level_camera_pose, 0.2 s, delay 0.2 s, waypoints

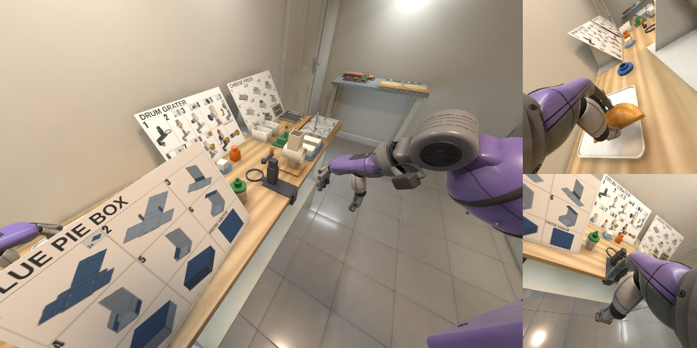R 186 326 292, 0 100 -2, -63 1 78, 72, tips 15 3 124, 20 90 126, 4 91 125, -13 92 122. L -515 428 196, 1 99 14, -23 14 -96, 34, tips 15 -21 124, 21 -69 125, 4 -70 126, -12 -65 122. Base. Camera 507, 0 66 75, 100 0 0
R547581323500600498437501578072t500500500i500500500m500500500r500500500 L371607299501599514477514404034t500500500i500500500m500500500r500500500 B500500500

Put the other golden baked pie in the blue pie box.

R547581323500600499438501578072r500500499 L374605285501599513491513401019t500485497i500508498m500505499r500501500
